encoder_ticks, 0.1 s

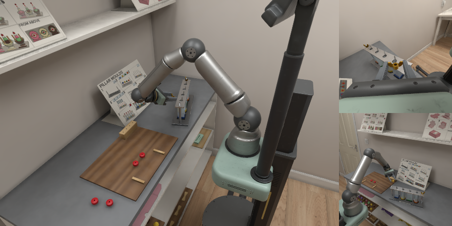R joints 3 37 13 101 -54 99 -21, 467 -122 1015, -44 -81 -39, -84 53 -15, 41. Torso joints 509. Camera -29 874 1671, 38 -73 -57, -90 -43 -5
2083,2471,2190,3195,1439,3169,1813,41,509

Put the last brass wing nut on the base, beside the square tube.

2078,2472,2184,3231,1422,3207,1763,31,509
